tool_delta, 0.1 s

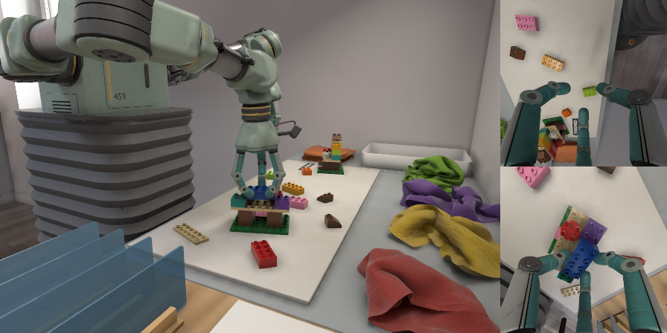R 22 213 659, 6 100 4, -15 5 -99, 36, tips 0 -30 147, 19 14 146, -19 14 146. L 46 127 976, 0 100 0, -100 0 -5, 47, tips 0 31 146, 27 -16 147, -27 -16 146. Base. Camera 317, 0 24 97, 100 0 0

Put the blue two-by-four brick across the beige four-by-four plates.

R500500500500500500485t500505499i500498500m500498500 L500500500500500500499t500499500i500500500m500500500 B500500500
